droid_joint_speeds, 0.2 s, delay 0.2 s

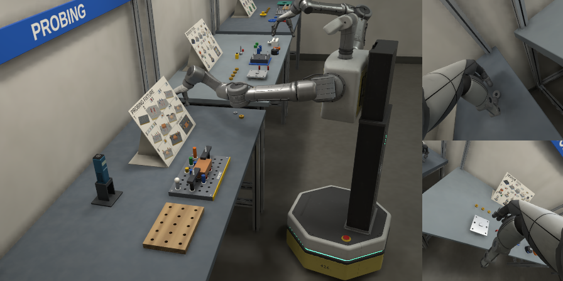R joints 10 110 18 122 99 -73 41, 509 -444 297, 0 0 -100, 100 0 0, 104, tips 9 -10 133, 25 112 135, 7 113 135, -11 113 131. L joints 77 27 -65 52 48 -67 60, 893 162 22, 0 0 -100, -97 -25 0, 17, tips 16 -27 122, 18 -74 123, 7 -47 80, -11 -43 71. Torso joints 584. Base. Camera -311 1986 1000, 43 -76 -48, -89 -46 -5

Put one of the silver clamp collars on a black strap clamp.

[0.00, 0.01, 0.00, 0.00, 0.00, 0.01, 0.00, 0.00, 0.000, 0.000, 0.000, 0.000, 0.000, 0.000, 0.000, 0.000, 0.000, 0.000, 0.000, 0.000, -0.06, -0.03, -0.01, -0.05, -0.04, 0.07, 0.01, 0.83, 0.000, 0.000, 0.000, 0.000, 0.000, 0.000, 0.000, 0.000, 0.000, 0.000, 0.000, 0.000, 0.000, 0.000, 0.000, 0.00]
